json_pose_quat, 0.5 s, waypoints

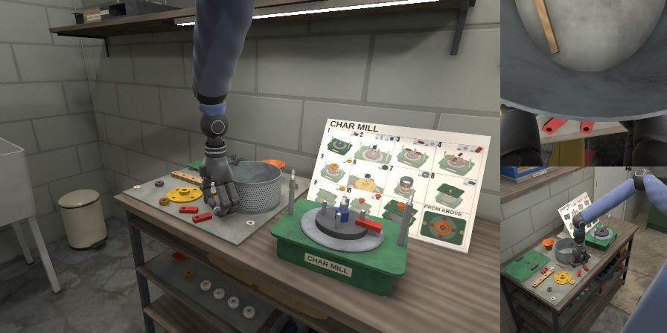R 762 -131 15, 0 1 -100, -4 -100 -1, 28, tips 0 -26 159, 15 24 160, -15 25 160. Base. Camera 351 -758 433, 61 71 -35, 76 -65 1
{"arm": {"position": [0.762, -0.131, 0.015], "rotation": [0.003, -1.000, 0.018, -0.002], "gripper": 0.028, "thumb": [0.000, -0.026, 0.159], "index": [0.015, 0.024, 0.160], "middle": [-0.015, 0.025, 0.160]}, "base": [0.000, 0.000, 0.000]}

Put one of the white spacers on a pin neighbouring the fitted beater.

{"arm": {"position": [0.762, -0.131, 0.014], "rotation": [0.003, -1.000, 0.018, -0.003], "gripper": 0.018, "thumb": [0.000, -0.021, 0.159], "index": [0.015, 0.019, 0.160], "middle": [-0.015, 0.019, 0.160]}}
